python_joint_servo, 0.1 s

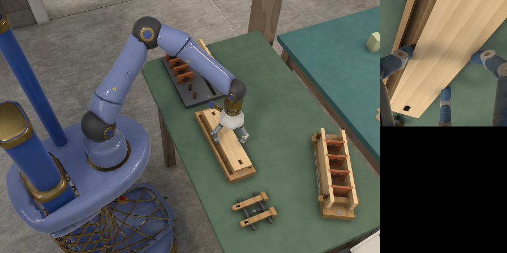R joints -14 42 -55 106 42 55 -46, 467 -200 40, 1 -1 -100, 97 -24 1, 81, tips 0 -54 147, 39 27 147, -36 25 146. Torso joints 507. Base. Camera -102 -747 1153, 34 48 -81, 81 -59 -1
arm.servo_j([-0.251, 0.732, -0.959, 1.844, 0.732, 0.955, -0.797])
arm.gripper.move(0.081)
arm.move_thumb(0.000, -0.054, 0.147)
arm.move_index(0.039, 0.027, 0.147)
arm.move_middle(-0.036, 0.025, 0.146)
torso.move(0.507)
base.move(0.000, 0.000, 0.000)

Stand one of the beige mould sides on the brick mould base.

arm.servo_j([-0.249, 0.732, -0.958, 1.844, 0.732, 0.957, -0.800])
arm.gripper.move(0.066)
arm.move_thumb(0.000, -0.033, 0.144)
arm.move_index(0.032, 0.010, 0.144)
arm.move_middle(-0.028, 0.008, 0.143)
